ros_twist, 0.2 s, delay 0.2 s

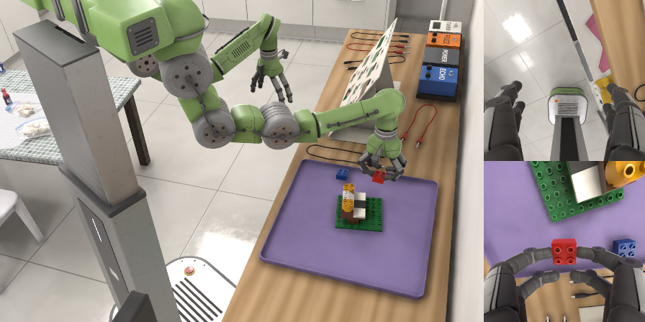R 533 -449 53, 1 0 -100, -34 94 0, 27, tips 19 -21 130, 18 22 130, -18 15 128, -18 -15 128. L 580 51 107, 0 0 -100, 0 -100 0, 126, tips 18 74 147, 18 -74 147, -18 -74 147, -18 74 147. Base. Camera -465 -1054 1068, 48 60 -64, 73 -67 -9

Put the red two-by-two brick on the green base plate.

right_twist: {linear: {x: -0.101, y: -0.088, z: 0.013}, angular: {x: 0.03, y: 0.02, z: -1.44}}
right_gripper: {position: 0.013}
right_thumb: {thumb_x: 0.000, thumb_y: 0.000, thumb_z: 0.000}
right_index: {index_x: 0.000, index_y: 0.000, index_z: 0.000}
right_middle: {middle_x: 0.000, middle_y: 0.000, middle_z: 0.000}
right_ring: {ring_x: 0.000, ring_y: 0.000, ring_z: 0.000}
left_twist: {linear: {x: 0.000, y: 0.000, z: 0.000}, angular: {x: 0.00, y: 0.00, z: 0.00}}
left_gripper: {position: 0.126}
left_thumb: {thumb_x: 0.000, thumb_y: 0.000, thumb_z: 0.000}
left_index: {index_x: 0.000, index_y: 0.000, index_z: 0.000}
left_middle: {middle_x: 0.000, middle_y: 0.000, middle_z: 0.000}
left_ring: {ring_x: 0.000, ring_y: 0.000, ring_z: 0.000}
cmd_vel: {linear: {x: 0.000, y: 0.000}, angular: {z: 0.00}}
